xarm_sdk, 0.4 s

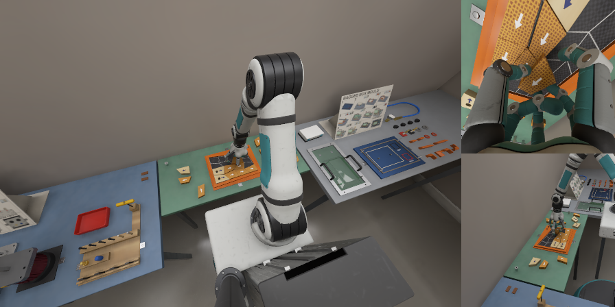R 470 -27 68, 1 1 -100, 93 -38 0, 36, tips 0 -31 147, 58 -19 147, 14 20 147, -14 19 147, 20 7 93. Base. Camera 10 165 867, 53 -17 -83, -30 -95 0
arm.set_servo_cartesian([470.4, -27.3, 68.4, 179.8, -0.4, 68.0])
arm.set_gripper_position(196)
arm.move_thumb(0.0, -31.3, 146.9)
arm.move_index(58.2, -19.2, 146.6)
arm.move_middle(13.6, 19.7, 146.7)
arm.move_ring(-13.9, 18.9, 146.7)
arm.move_little(19.9, 6.7, 93.3)
base.move(0.0, 0.0, 0.0)

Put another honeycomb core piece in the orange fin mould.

arm.set_servo_cartesian([449.1, -92.2, 57.3, 179.9, 0.1, 82.1])
arm.set_gripper_position(107)
arm.move_thumb(0.0, -24.5, 144.6)
arm.move_index(57.9, -19.2, 146.6)
arm.move_middle(10.9, 14.3, 144.2)
arm.move_ring(-11.8, 15.3, 145.1)
arm.move_little(20.0, 6.7, 93.2)
